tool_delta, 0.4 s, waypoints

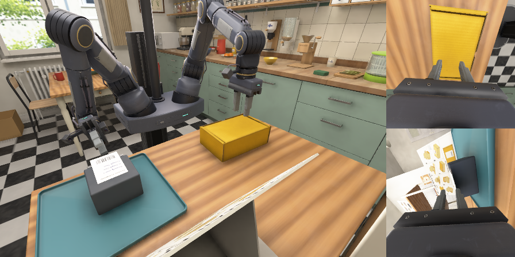R -291 321 467, 57 9 -82, 12 97 19, 24. L 169 272 617, -1 100 1, -50 -2 86, 42. Base. Camera 419, -1 49 87, 100 2 0

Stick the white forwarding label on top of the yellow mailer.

R504513526504499476500 L483474485506500500458 B500500500
